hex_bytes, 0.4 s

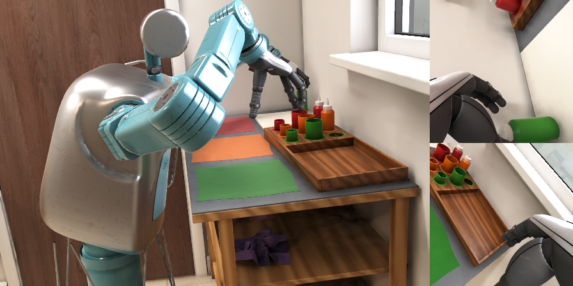R 115 224 1010, 0 100 0, 88 0 47, 96, tips 15 -12 123, 21 106 124, 4 106 125. L 295 324 1828, 41 85 34, -63 0 77, 59, tips 15 -10 125, 21 -83 125, 4 -84 125. Base. Camera 442, -2 28 96, 100 9 0

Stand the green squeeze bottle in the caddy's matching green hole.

8008008008008008000008008008008008008008008008007FA8009627F08007EA62C800800800800800800800800800800800800
